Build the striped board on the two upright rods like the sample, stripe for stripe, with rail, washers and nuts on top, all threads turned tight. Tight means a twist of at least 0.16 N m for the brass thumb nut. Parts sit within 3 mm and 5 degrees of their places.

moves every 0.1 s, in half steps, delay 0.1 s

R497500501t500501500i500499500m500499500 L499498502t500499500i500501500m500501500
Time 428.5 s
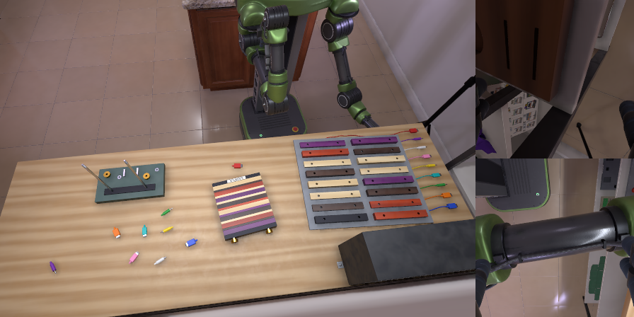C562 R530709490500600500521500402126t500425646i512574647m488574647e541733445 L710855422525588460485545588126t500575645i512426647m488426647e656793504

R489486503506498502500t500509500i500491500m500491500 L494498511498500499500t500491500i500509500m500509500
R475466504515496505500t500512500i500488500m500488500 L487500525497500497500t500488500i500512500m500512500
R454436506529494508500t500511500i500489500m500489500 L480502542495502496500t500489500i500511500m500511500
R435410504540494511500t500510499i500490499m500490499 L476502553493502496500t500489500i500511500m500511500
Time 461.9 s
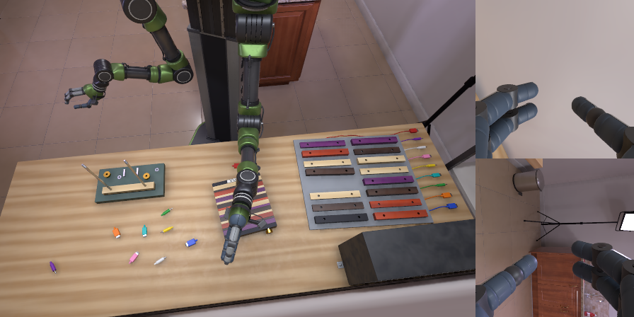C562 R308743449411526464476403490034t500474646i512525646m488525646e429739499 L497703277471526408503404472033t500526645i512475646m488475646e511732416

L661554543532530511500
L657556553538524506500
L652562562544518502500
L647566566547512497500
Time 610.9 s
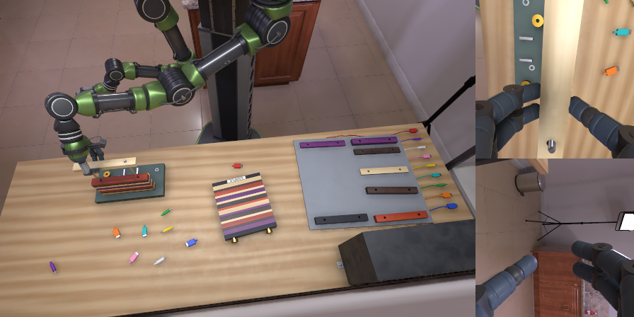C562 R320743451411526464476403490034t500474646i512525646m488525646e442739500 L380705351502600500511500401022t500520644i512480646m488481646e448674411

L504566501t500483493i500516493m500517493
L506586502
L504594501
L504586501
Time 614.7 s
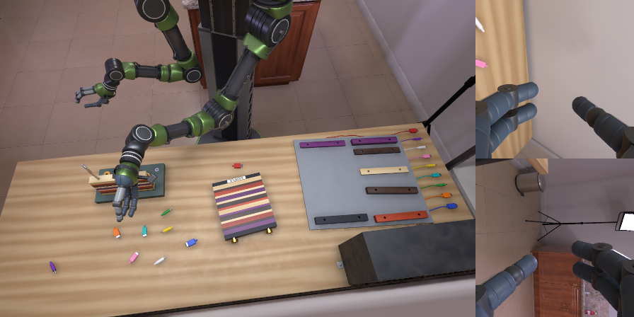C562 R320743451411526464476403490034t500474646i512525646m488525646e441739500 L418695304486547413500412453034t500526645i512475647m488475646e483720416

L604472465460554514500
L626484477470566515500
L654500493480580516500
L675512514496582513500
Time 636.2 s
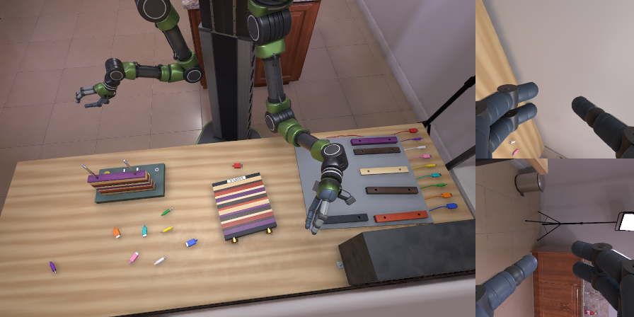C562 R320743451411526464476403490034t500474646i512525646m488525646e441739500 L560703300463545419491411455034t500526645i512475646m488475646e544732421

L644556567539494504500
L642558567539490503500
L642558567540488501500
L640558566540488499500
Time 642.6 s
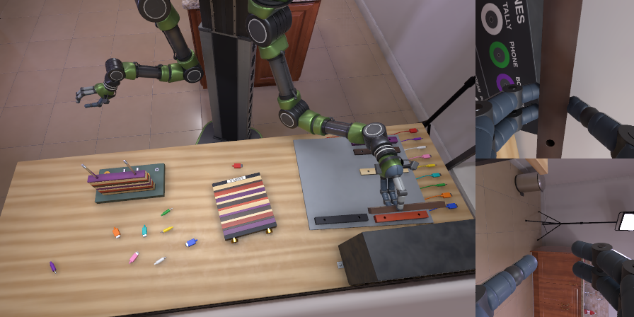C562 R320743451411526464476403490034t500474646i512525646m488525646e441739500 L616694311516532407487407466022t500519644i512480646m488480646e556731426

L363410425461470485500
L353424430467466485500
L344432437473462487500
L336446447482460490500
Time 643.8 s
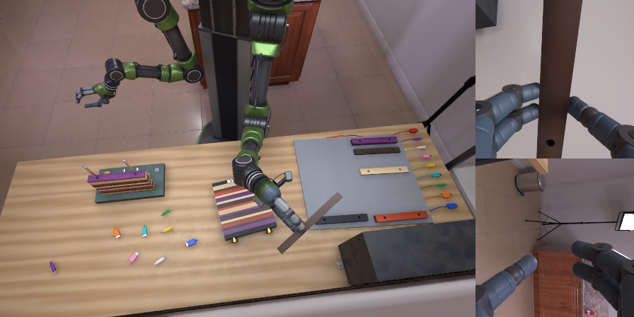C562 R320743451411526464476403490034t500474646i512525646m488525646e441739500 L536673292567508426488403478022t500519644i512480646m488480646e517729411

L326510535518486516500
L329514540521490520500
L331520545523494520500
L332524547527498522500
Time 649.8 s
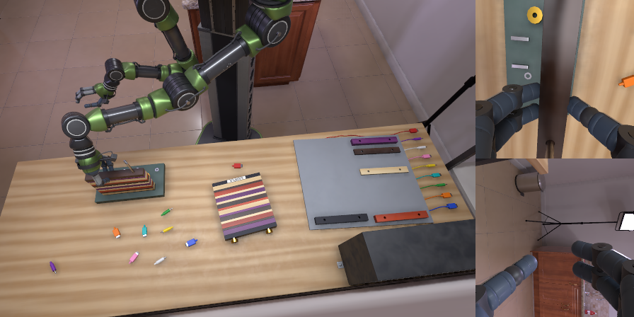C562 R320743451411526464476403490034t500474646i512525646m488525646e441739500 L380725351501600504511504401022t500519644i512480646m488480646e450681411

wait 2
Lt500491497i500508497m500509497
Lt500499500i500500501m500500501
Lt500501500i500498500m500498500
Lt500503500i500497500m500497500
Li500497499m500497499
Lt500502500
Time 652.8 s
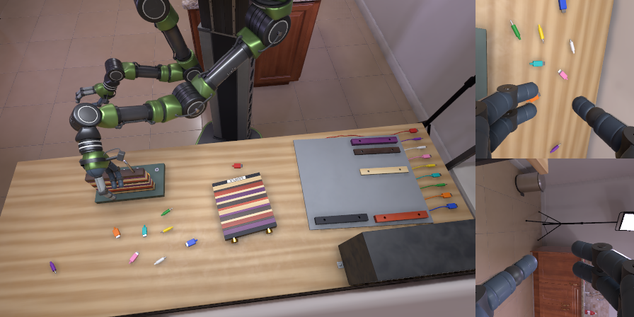C562 R320743451411526464476403490034t500474646i512525646m488525646e441739500 L405701324520588456511454412034t500526646i512475646m488475646e458693410

L637492398446496486500
L642490402448498487500
L646486405451500490500
L648486410453504490500
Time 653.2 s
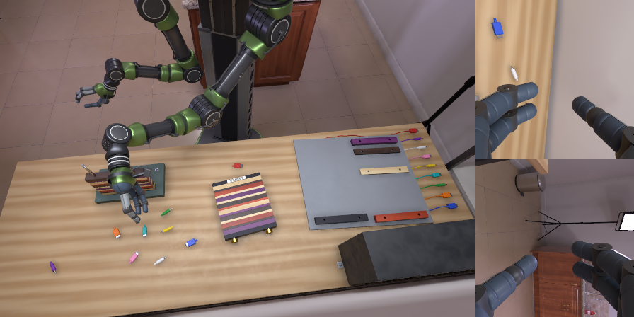C562 R320743451411526464476403490034t500474646i512525646m488525646e441739500 L428700305529567432508427432034t500526646i512475646m488475646e471707409

L651486415456508494500
L655488421460512495500
L659488427463516498500
L664492433466522499500
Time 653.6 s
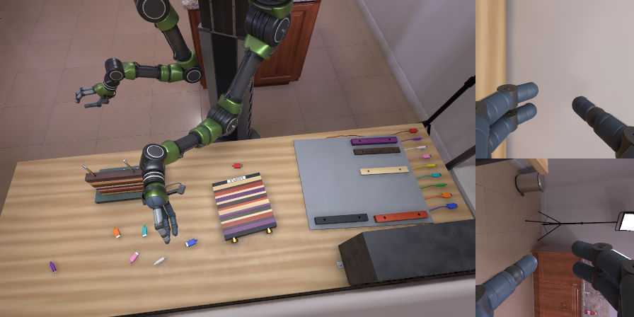C562 R320743451411526464476403490034t500474646i512525646m488525646e441739500 L454697290528546416502412453034t500526646i512475646m488475646e487718409

L668496440470526502500
L670502452475530504500
L673506463480534508500
L676512479488536511500
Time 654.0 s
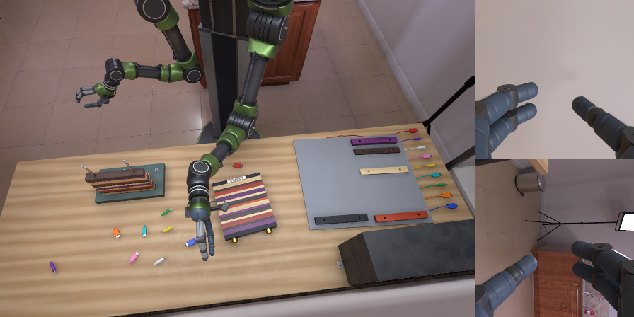C562 R320743451411526464476403490034t500474646i512525646m488525646e441739500 L482696278515530406497405470034t500526646i512475646m488475646e505727411

L673516493492538512500
L657518508498536512500
L639518519503530511500
L628522526509528511500
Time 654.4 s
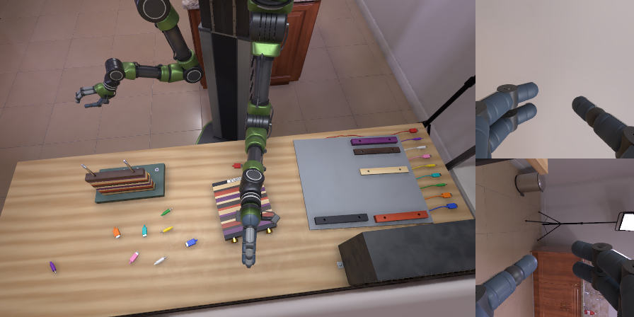C562 R320743451411526464476403490034t500474646i512525646m488525646e441739500 L511699275493524403498403476034t500526646i512475646m488475646e522731415

L635526537513528511500
L646530549517528512500
L654536564521526511500
L655538573524524510500
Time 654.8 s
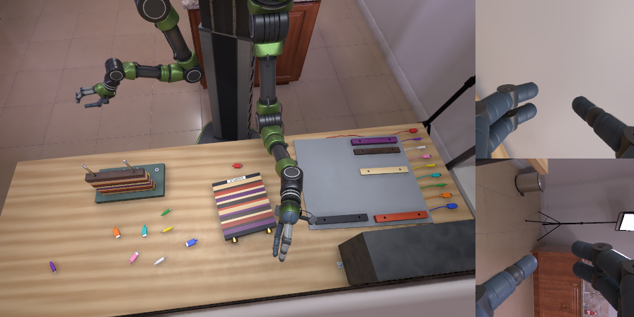C562 R320743451411526464476403490034t500474646i512525646m488525646e441739500 L535703281475529408500405470034t500526646i512475646m488475646e533732418

L650542580527520509500
L647542585530516506500
L642544587533510503500
L638546591535506501500
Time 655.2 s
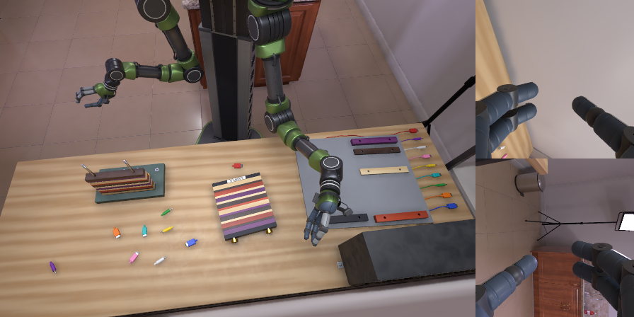C562 R320743451411526464476403490034t500474646i512525646m488525646e441739500 L561711294462541417501410456034t500526646i512475646m488475646e544732421

L635548594536504499500
L634548598537500498500
L631550599539498496500
L629548600540494494500
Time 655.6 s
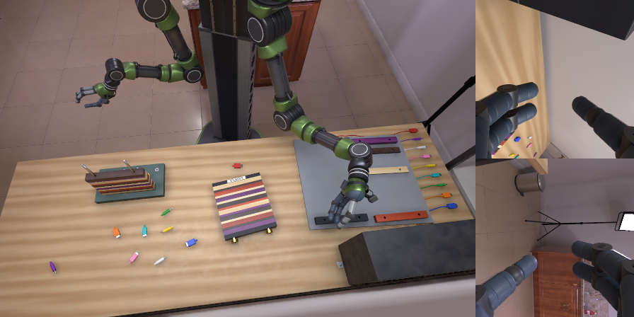C562 R320743451411526464476403490034t500474646i512525646m488525646e441739500 L584720310459557428499421438034t500526646i512475646m488475646e554730423

L626550603541492491500
L625550605542490489500
L622550608542488487500
L619548610543486485500
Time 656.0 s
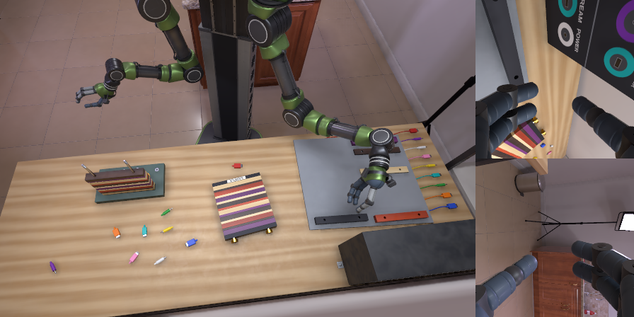C562 R320743451411526464476403490034t500474646i512525646m488525646e441739500 L607730328465574443499438421034t500526646i512475646m488475646e564727426

L616546613546486484500
L616546615547486480500
L615544617547486478500
L611544617549486474500
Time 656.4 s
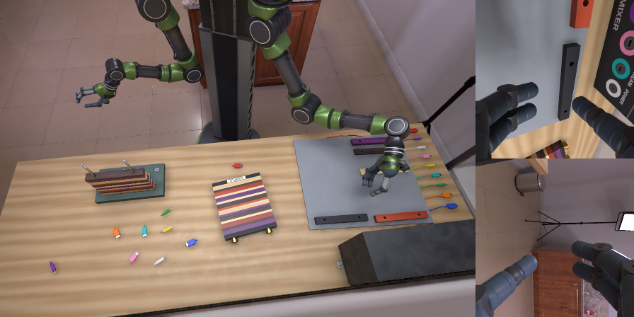C562 R320743451411526464476403490034t500474646i512525646m488525646e441739500 L631740350478591465502464407034t500526646i512475646m488475646e574723429

L607542616549488472500
L597542608547490473500
L575542586537494477500
L552538560527496482500
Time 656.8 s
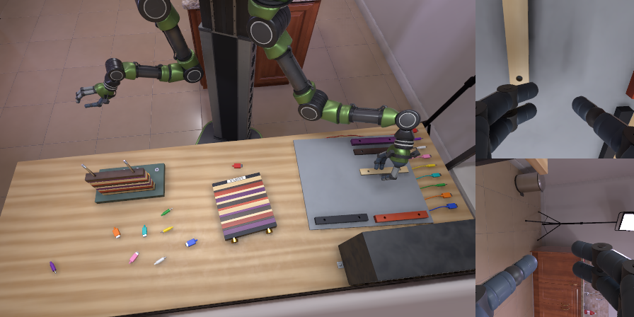C562 R320743451411526464476403490034t500474646i512525646m488525646e441739500 L649748370494599491506491401034t500526646i512475646m488475646e579720431

L527526532516498489500
hold
hold
hold
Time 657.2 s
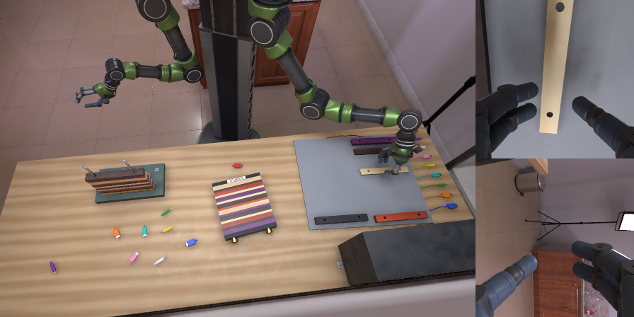C562 R320743451411526464476403490034t500474646i512525646m488525646e441739500 L654753376500600500507500400034t500526646i512475646m488475646e579720431

hold
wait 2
L495498503
L493498502
hold
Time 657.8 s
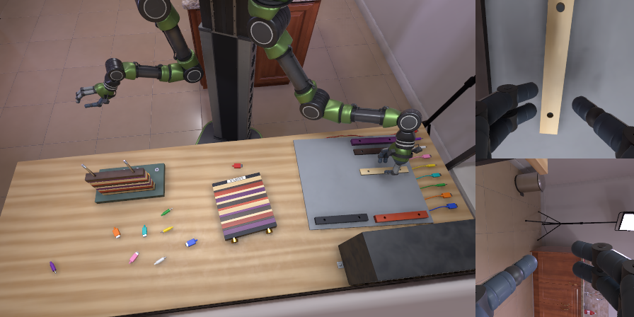C562 R320743451411526464476403490034t500474646i512525646m488525646e441739500 L654753376500600500507500400034t500526646i512475646m488475646e579720431

hold
hold
L499514502
L501528504
L501540504498500499500
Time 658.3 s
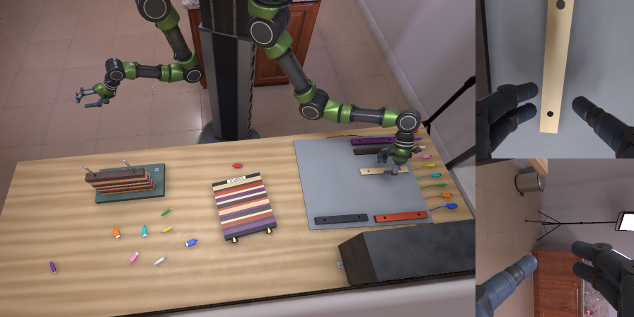C562 R320743451411526464476403490034t500474646i512525646m488525646e441739500 L654753376500600500507500400034t500526646i512475646m488475646e578720431

L501538504
L499534504
L499526502
L499522502
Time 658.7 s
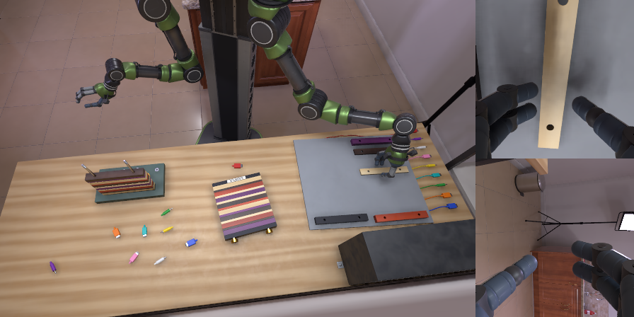C562 R320743451411526464476403490034t500474646i512525646m488525646e441739500 L654760376500600500507500400034t500526646i512475646m488475646e577722432

L499520502
hold
hold
hold
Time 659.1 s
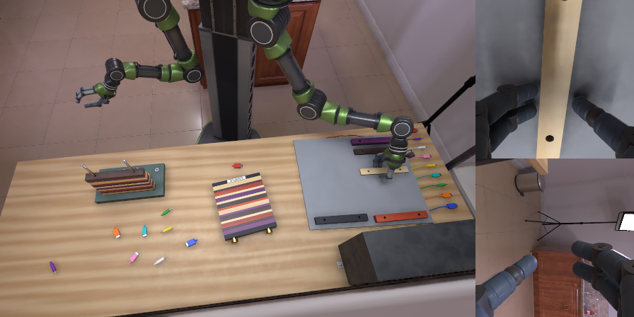C562 R320743451411526464476403490034t500474646i512525646m488525646e441739500 L654764376500600500507500400034t500526646i512475646m488475646e577722432

Lt500494500i500504501m500504501
hold
Li500505500m500504500
L497502501t500494500i500506500m500505500
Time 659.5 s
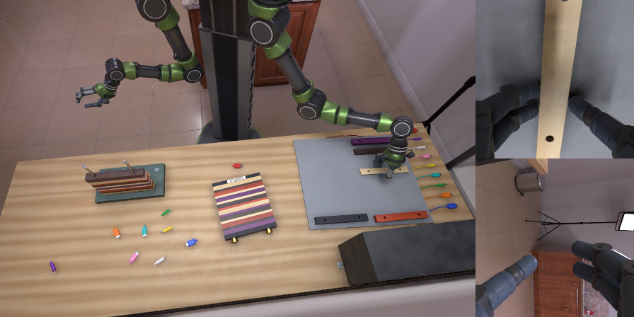C562 R320743451411526464476403490034t500474646i512525646m488525646e441739500 L654764376500600499507499400027t500522646i512477647m488477647e577722432

Lt500499500i500506500m500506500
Lt500494498i500505499m500504499
Lt500482492i500514495m500513495
Lt500470485i500522491m500521491
L498484499t500468483i500525489m500524489
L498454499m500525489
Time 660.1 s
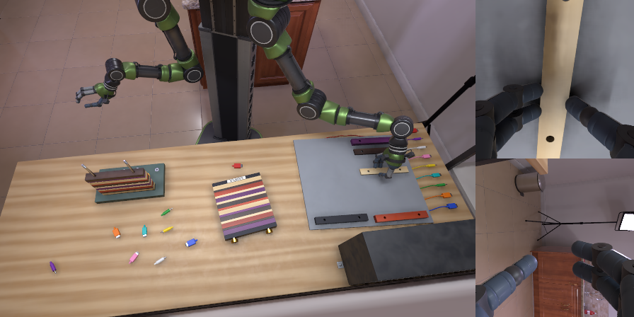C562 R320743451411526464476403490034t500474646i512525646m488525646e441739500 L654764376500600500507500400022t500519645i512480647m488480647e577722432

L481426487487506506500t500475487i500524489
L455398464467514516500t500474486i500522491m500521492
L424388445450524523500
L405386432441532526500
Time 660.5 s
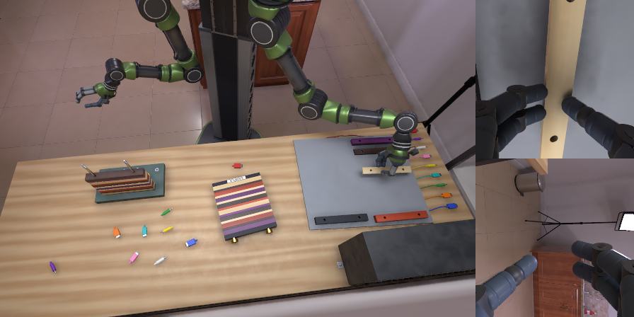C562 R320743451411526464476403490034t500474646i512525646m488525646e441739500 L651754373497600493504493400014t500516644i512485645m488485644e577721432

L392390426437538523500
L386394424437540519500t500472484i500519492m500518492
L380398424440540516500
L376402425441540512500
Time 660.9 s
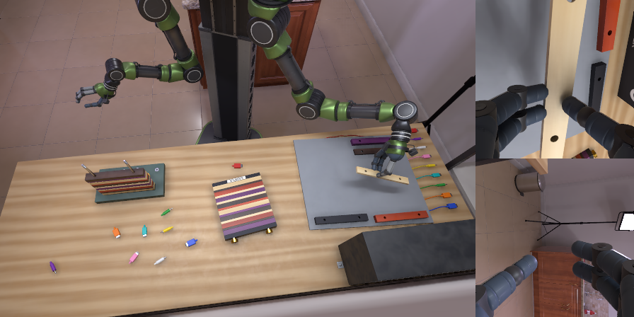C562 R320743451411526464476403490034t500474646i512525646m488525646e441739500 L634735360479590461487458410014t500516644i512485645m488485644e575723433

L371406425444538509500
L367410424447536508500
L365414425449532508500
L363418425451530509500
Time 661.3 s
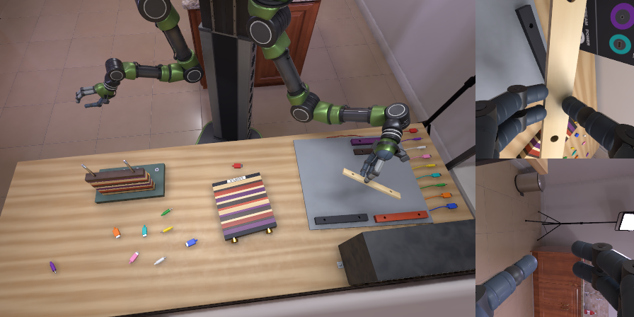C562 R320743451411526464476403490034t500474646i512525646m488525646e441739500 L612718346464572441472431433014t500516644i512485645m488485644e570726431

L360424426453526508500
L358426427455522508500
L356430426459518509500
L355432428461514510500
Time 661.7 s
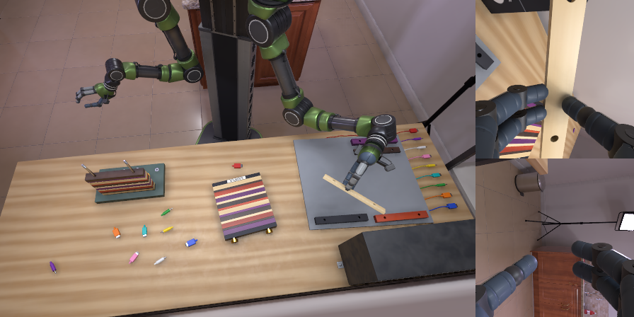C562 R320743451411526464476403490034t500474646i512525646m488525646e441739500 L588704332451552430466415460014t500516644i512485645m488485644e562729427

L353436428463510509500
L351440427465506509500
L349442428469504511500
L348446430473500512500
